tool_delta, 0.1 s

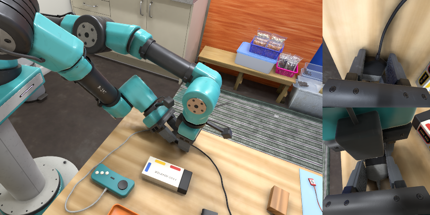R 84 512 438, 72 53 -46, -53 -1 -85, 40. L 125 520 412, -2 100 2, -51 0 -86, 41. Camera 1335, 5 67 74, 100 -8 0

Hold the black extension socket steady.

R500500500500500500514 L500500500500500500514
